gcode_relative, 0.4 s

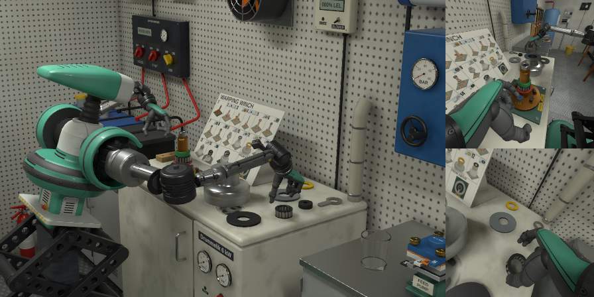R 564 -466 875, -5 26 -96, 99 17 0, 74, tips 15 3 125, 24 91 126, 6 91 125, -10 40 66, -22 39 60. L 435 128 966, -44 -39 -80, -64 77 -3, 44, tips 15 -7 120, 15 -87 121, 7 -43 74, -10 -40 66, -21 -39 60. Base. Camera -666 -1875 1595, 55 78 -29, 82 -58 0

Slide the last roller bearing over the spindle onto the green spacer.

T1 G91 G1 X0.2 Y-7.5 Z-7.5 A-0.3 B-0.2 C-0.1 S73.4
T2 G91 G1 X0.0 Y0.0 Z0.0 A0.0 B0.0 C0.0 S43.4
